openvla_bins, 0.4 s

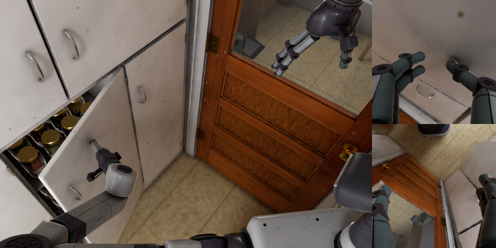R 269 -126 652, -3 58 81, -99 7 -9, 126, tips 0 -75 146, 12 74 147, -12 74 147. L -311 87 1076, -52 -33 79, -38 -74 -56, 31, tips 0 27 146, 12 -21 147, -12 -21 147. Camera 1946, 4 -60 -80

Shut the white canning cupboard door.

128 128 128 128 128 128 255 128 128 128 128 128 128 128 128 128 102 121 133 128 131 132 29 128 123 128 128 133 128 128 133 128
